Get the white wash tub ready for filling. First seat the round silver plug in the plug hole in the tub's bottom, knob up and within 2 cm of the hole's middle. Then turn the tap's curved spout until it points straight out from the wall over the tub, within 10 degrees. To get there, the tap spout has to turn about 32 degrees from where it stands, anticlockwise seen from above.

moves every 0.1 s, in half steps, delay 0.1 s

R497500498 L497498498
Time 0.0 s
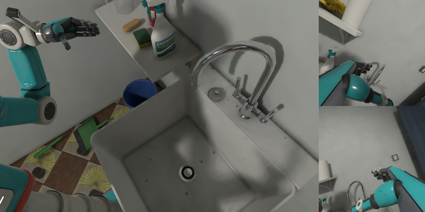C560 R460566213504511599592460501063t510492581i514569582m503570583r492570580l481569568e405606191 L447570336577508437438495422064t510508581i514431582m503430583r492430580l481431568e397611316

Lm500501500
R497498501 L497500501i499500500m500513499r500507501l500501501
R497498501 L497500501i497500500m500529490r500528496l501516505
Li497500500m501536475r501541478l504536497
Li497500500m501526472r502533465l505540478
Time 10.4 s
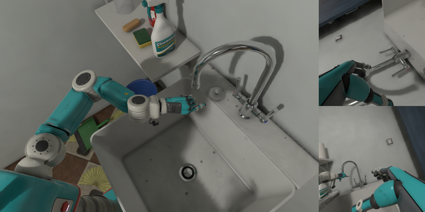C560 R460630213504511599592460501063t510492581i514569582m503570583r492570580l481569568e402669187 L506632325558546567420521556047t510508581i510431582m504471549r493474544l485475540e426625341

R498540499e504542497 L498538499e504544500
R498540499e504542497 L498538499e504544500
R497540498e504542497 L497540498e503542499
R497540498e504542497 L496540500e503544499
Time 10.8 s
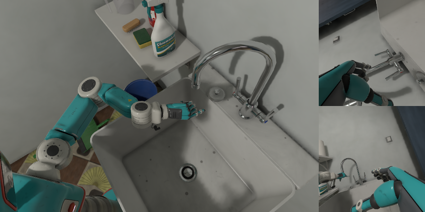C560 R460638213504511599592460501063t510492581i514569582m503570583r492570580l481569568e403678186 L506641325558546567420521556047t510508581i510431582m504471549r493474544l485475540e426634341

R497542498e504542497 L496540500e503544499
R498542499e504542497 L498540499e504542500
R497540501e504542497 L498538499e505542498
R496538500e505542496 L497538498e504542500
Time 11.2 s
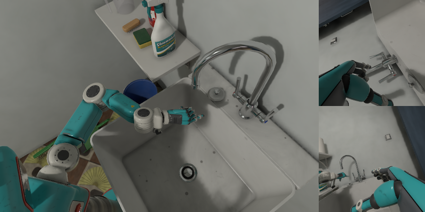C560 R460647213504511599592460501063t510492581i514569582m503570583r492570580l481569568e403687185 L506649325558546567420521556047t510508581i510431582m504471549r493474544l485475540e426642341

R497534498e506540494 L497536498e504544500
R497528498e509538491 L496528500e505542498
R496522500e507528495 L497520501e504530500
R496514500e504516497 L498510499e503518499
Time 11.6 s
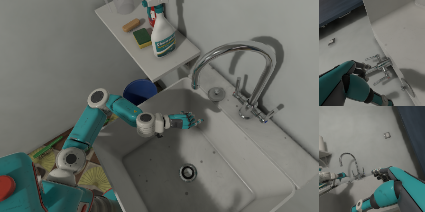C560 R460654213504511599592460501063t510492581i514569582m503570583r492570580l481569568e403695184 L506657325558546567420521556047t510508581i510431582m504471549r493474544l485475540e426650341

L497504498e503508499
hold
hold
L512506516500498500500t500498501i500502501
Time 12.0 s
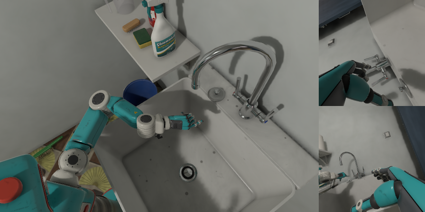C560 R460655213504511599592460501063t510492581i514569582m503570583r492570580l481569568e403695184 L505657325559546567420521556047t510508581i510431582m504471549r493474544l485475540e426651341

L528512532500496500500t500485501i500512501
L544516548500494500500t500486501
L554520560502492501500t500489500i500511500
R498500499 L561522568502492501500t500500499i500501500
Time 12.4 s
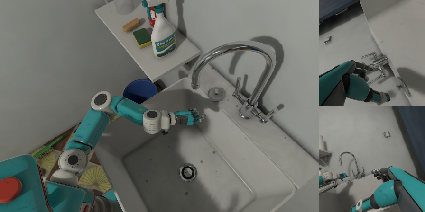C560 R460655213504511599592460501063t510492581i514569582m503570583r492570580l481569568e403695184 L513660333556546569418521553028t510495583i510442583m504471549r493474544l485475540e431653340

L561524571502492501500t501486498i502516498m500500499r500500498l501499499
L561522568502490501500t500499500i500504500m501500500r500500499
L556522563502492501500t500501500i500502500
L545522550502494501500t499503500i499496500
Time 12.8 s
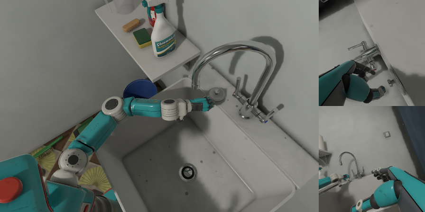C560 R460655213504511599592460501063t510492581i514569582m503570583r492570580l481569568e403695184 L526665348551546573414519548018t510489582i511451583m504471549r493474543l486474539e441657333

L531520538
L518518526t500499500i500499500m499500500
L509512517
L502504508
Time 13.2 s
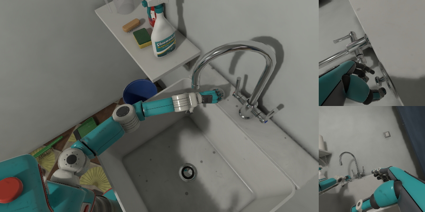C560 R460655213504511599592460501063t510492581i514569582m503570583r492570580l481569568e403695184 L533670356549546574413519546020t510490582i510449583m504471549r493474543l486474539e448657327

hold
hold
hold
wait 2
L493500496
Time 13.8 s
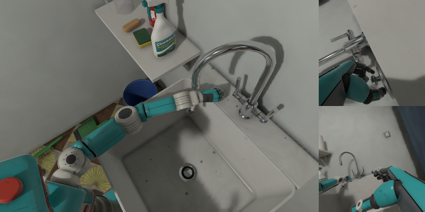C560 R460655213504511599592460501063t510492581i514569582m503570583r492570580l481569568e403695184 L533670357549545574413519546020t510490582i510448583m504471549r493474543l486474539e449657326

hold
hold
hold
L495492497t500495500i500505500
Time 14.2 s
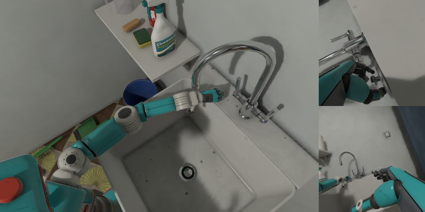C560 R460655213504511599592460501063t510492581i514569582m503570583r492570580l481569568e403695184 L533671357549545574413519546020t510490582i510448583m504471549r493474543l486474539e449657327

L493488496501498498500
Lt500495500i500505500
L495496497500500500500t500496500i500505500
Lt500496500i500505500
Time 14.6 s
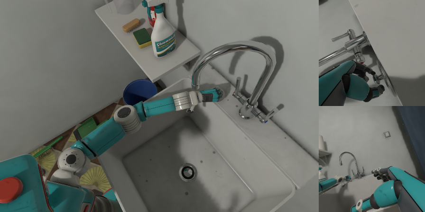C560 R460655213504511599592460501063t510492581i514569582m503570583r492570580l481569568e403695184 L533669357549545575413519546012t510484582i510454583m504471549r493474543l486474539e448657327

Lt500496500i500505500
Lt500499500i500502500
Lt501494499i501506498m500500499
Lm500500498r500500498l500500499
Lt501492498i501508498l500500498
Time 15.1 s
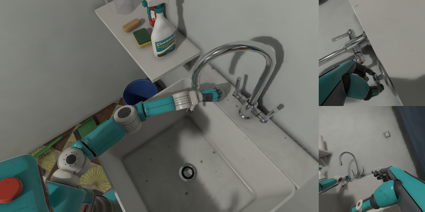C560 R460655213504511599592460501063t510492581i514569582m503570583r492570580l481569568e403695184 L533669357549545574413519546009t510483582i511457583m504471548r493474543l486474539e448657327

Lm500500498
L494496494m500500498r500499499
L490488490r500499499l500500499
L485480485m500500498
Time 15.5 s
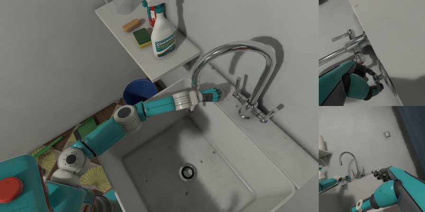C560 R460655213504511599592460501063t510492581i514569582m503570583r492570580l481569568e403695184 L533669356549545574413519546008t510482582i511457583m504471546r493473541l486474537e448657328

L476476477r500499499
L469476469
L462480465
L462482465
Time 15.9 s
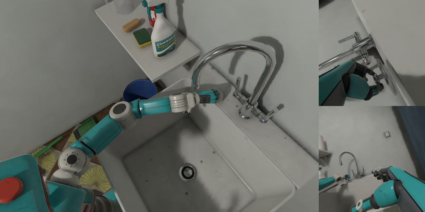C560 R460655213504511599592460501063t510492581i514569582m503570583r492570580l481569568e403695184 L528665351549545574413519546008t510482582i511457583m504471544r493472540l486474536e441656333

L474488477
hold
L497498498
hold
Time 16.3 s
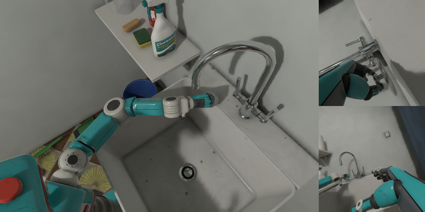C560 R460655213504511599592460501063t510492581i514569582m503570583r492570580l481569568e403695184 L524663348549545574413519546008t510482582i511457583m504471544r493472540l486474536e439656335

hold
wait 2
L497498501
hold
hold
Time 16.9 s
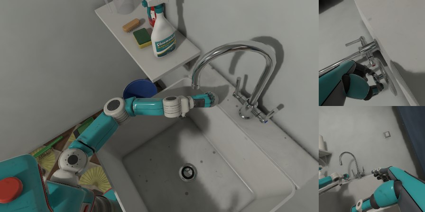C560 R460655213504511599592460501063t510492581i514569582m503570583r492570580l481569568e403695184 L524663348549545574413519546008t510482582i511457583m504471544r493472540l486474536e439656335

hold
Le504496497
Le503488499
L497496498e504480500
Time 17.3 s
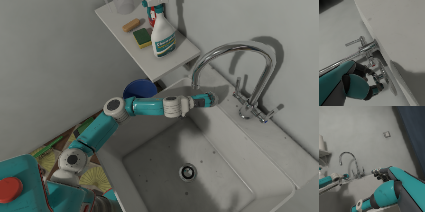C560 R460655213504511599592460501063t510492581i514569582m503570583r492570580l481569568e403695184 L524663348549545574413519546008t510482582i511457583m504471544r493472540l486474536e438654335

Le503482499
hold
Le505488498
Re503498499 Le505482496
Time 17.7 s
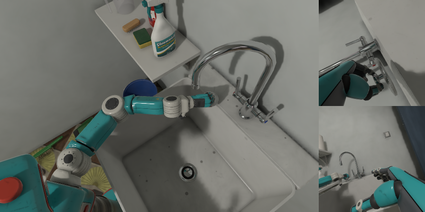C560 R460655213504511599592460501063t510492581i514569582m503570583r492570580l481569568e403695184 L524663348549545574413519546008t510482582i511457583m504471544r493472540l486474536e438651336

hold
Re504500497 L497498498e505484496
Le506480494
Re502496501 Le506478494
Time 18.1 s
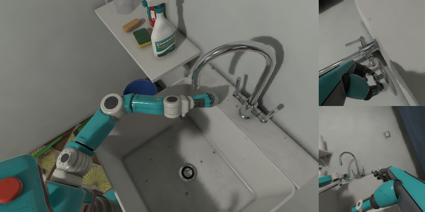C560 R460655213504511599592460501063t510492581i514569582m503570583r492570580l481569568e403695184 L524663348549545574413519546008t511482582i511457583m504471544r493472540l486474536e438648336

hold
hold
hold
hold
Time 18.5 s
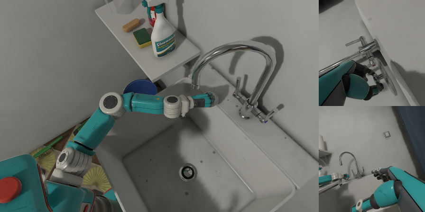C560 R460655213504511599592460501063t510492581i514569582m503570583r492570580l481569568e403695184 L524663348549545574413519546008t511482582i511457583m504471544r493472540l486474536e438646336

L478496478
L458494456
L441490437
L431494427
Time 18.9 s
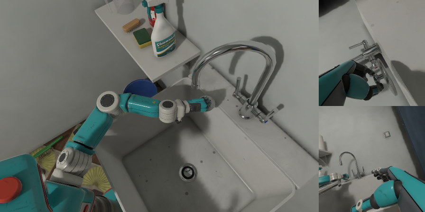C560 R460655213504511599592460501063t510492581i514569582m503570583r492570580l481569568e403695184 L517662340549545574413519546008t511482582i511457583m504471544r493472540l486474536e433648339

L429510422499502502500
L435530423498504503500
L452556430497506505500
L469580441496510507500
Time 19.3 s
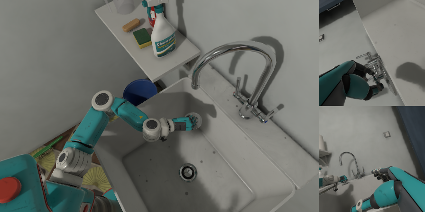C560 R460655213504511599592460501063t510492581i514569582m503570583r492570580l481569568e403695184 L505668324550547573414518548008t511482582i511457583m504471544r493472540l486474536e429650340

L482596451498512508500
L489600457497512510500t499493499i500508498r500500499
L492602461497510510500
L494602462495510509500
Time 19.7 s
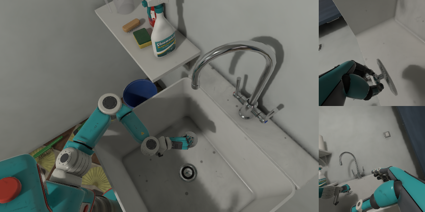C560 R460655213504511599592460501063t510492581i514569582m503570583r492570580l481569568e403695184 L502690315553552567417513554008t510483582i510458583m504471544r493472539l486474536e435653338

L494600462495512509500
L492600461495512509500
L492600461495512509500
L494600462497512510500
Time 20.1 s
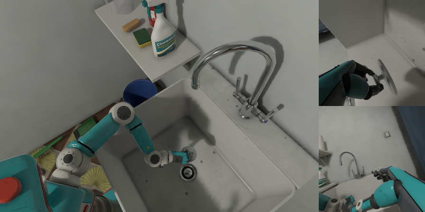C560 R460655213504511599592460501063t510492581i514569582m503570583r492570580l481569568e403695184 L501712307555558561421510561008t509483583i510458583m504471544r493472539l486474536e444659331

L494596462498512508500
L494590465496510507500
L495572472496508507500
L495552481497506505500
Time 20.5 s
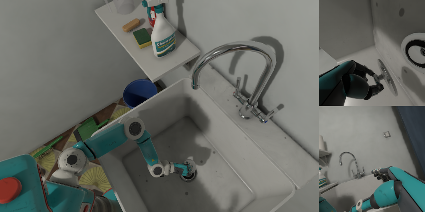C560 R460655213504511599592460501063t510492581i514569582m503570583r492570580l481569568e403695184 L501731299555562556425507566008t509483583i510458583m504471544r493472539l486474536e449669322

L495528488
hold
Lt500492498i501507498
hold
hold
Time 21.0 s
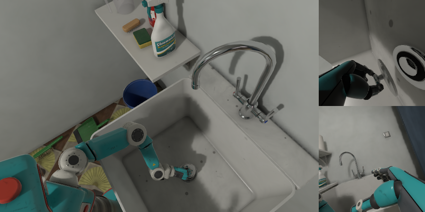C560 R460655213504511599592460501063t510492581i514569582m503570583r492570580l481569568e403695184 L500735298556563554426507567008t509483583i510458583m504471544r493472539l486474536e449672320

hold
L499498502
L501498503
hold
hold
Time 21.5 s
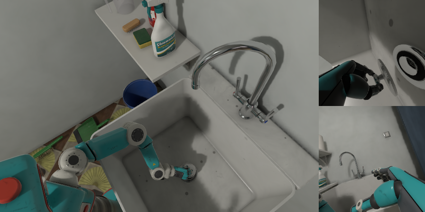C560 R460655213504511599592460501063t510492581i514569582m503570583r492570580l481569568e403695184 L501735298555563554426507567008t509482582i510458583m504471544r493472539l486474536e449672320

hold
L494516499
L489534499
L488542498
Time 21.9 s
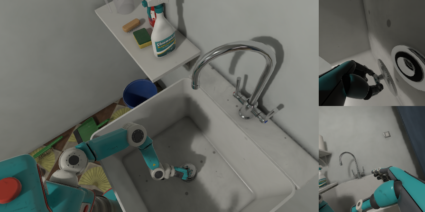C560 R460655213504511599592460501063t510492581i514569582m503570583r492570580l481569568e403695184 L500738298556563554426507567008t509482582i510457583m504471544r493472539l486474536e449674319

L489538499
L493530501
L497520501
L498516499
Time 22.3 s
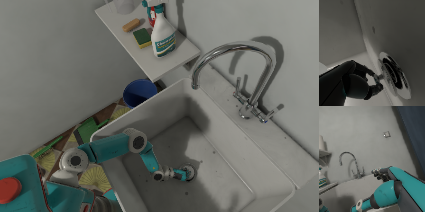C560 R460655213504511599592460501063t510492581i514569582m503570583r492570580l481569568e403695184 L499745298556563554426507567008t509482582i510457583m504471544r493472539l486474536e449679315

L498512499
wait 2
Lt502493498
hold
Lt502495499i501505499
Lt500498500i500502500
Lt500501500i500499500
Lt500503500i500497500
L497494501t500505500i500495500
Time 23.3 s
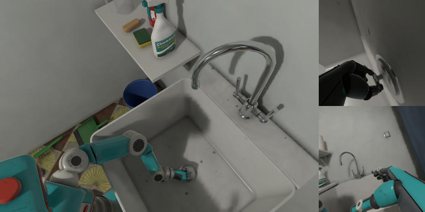C560 R460655213504511599592460501063t510492581i514569582m503570583r492570580l481569568e403695184 L499747298555563554426507567010t509483582i510456583m504471544r493472539l486474536e448680314

L495480497t500514500i500486500m500500501r500500501l500500501
L496464495t501511500r500500502l500501502
L501442498503500499500i500492499m500500504l501501502
L512422507i500498499e509448533
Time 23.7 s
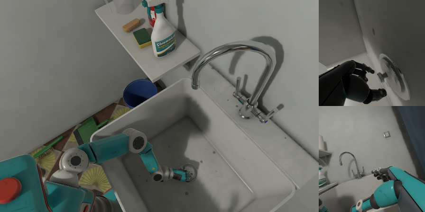C560 R460655213504511599592460501063t510492581i514569582m503570583r492570580l481569568e403695184 L498742297555563555426507567028t509495582i510443583m504471545r493472541l485474538e449676318

L527410517504500497500m500500503r500500501
L538406526505498498500r500500501l500500501
L544404529505498498500r500500501
L544404529506498497500
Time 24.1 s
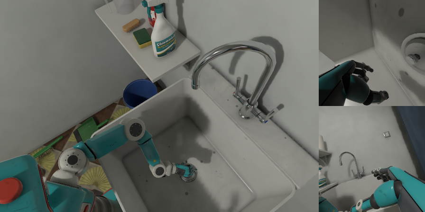C560 R460655213504511599592460501063t510492581i514569582m503570583r492570580l481569568e403695184 L505723301556561557426505567029t510496582i510443582m504472549r493472542l486475539e448664326

L536402529506498497500r500500501
L529400530506498497500t500499500e489450519
L518396529506498497500e485456519
L507394524506498497500r500501500e475460525
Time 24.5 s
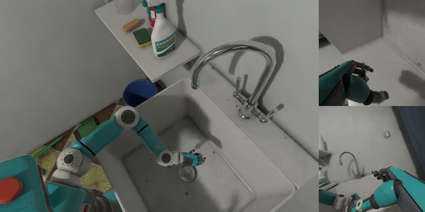C560 R460655213504511599592460501063t510492581i514569582m503570583r492570580l481569568e403695184 L513702308556557560425504566029t510496582i510443582m504471549r493473543l486475539e445654331

L494392524506498497500
L485394524506498497500r500501501
L477394521506498497500
L473394519506496497500
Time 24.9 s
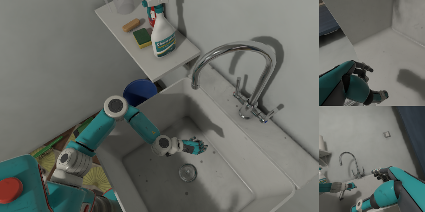C560 R460655213504511599592460501063t510492581i514569582m503570583r492570580l481569568e403695184 L511680313556553563424503565029t510495582i510443582m504471549r493474543l486475539e436649337

L470396520508496498500
L470396520508498498500
L471394518506498497500
L473394519506498497500
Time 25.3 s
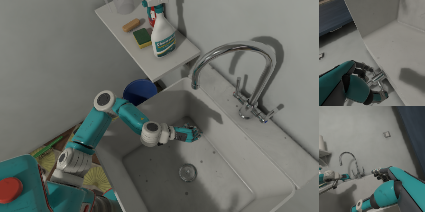C560 R460655213504511599592460501063t510492581i514569582m503570583r492570580l481569568e403695184 L506658317556549567423501564029t510495582i510443582m504471549r493474544l486475539e431647339

L475394520506498497500
L478394522506498497500
L491394525
L503398527503498499500e516448479
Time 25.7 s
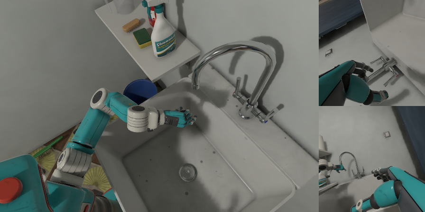C560 R460655213504511599592460501063t510492581i514569582m503570583r492570580l481569568e403695184 L501635322556545570422500563029t510495582i510443582m504471549r493474544l486475539e432641338

L517410530
L523426533
L524456534501500498500
L522478530
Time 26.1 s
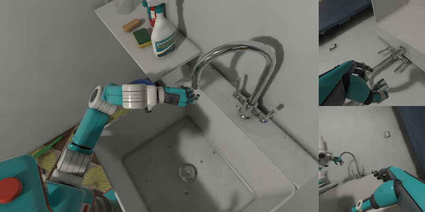C560 R460655213504511599592460501063t510492581i514569582m503570583r492570580l481569568e403695184 L506618329556544570422499562029t510495582i510443582m504471549r493474544l486475539e435633333

L513492518
hold
hold
hold
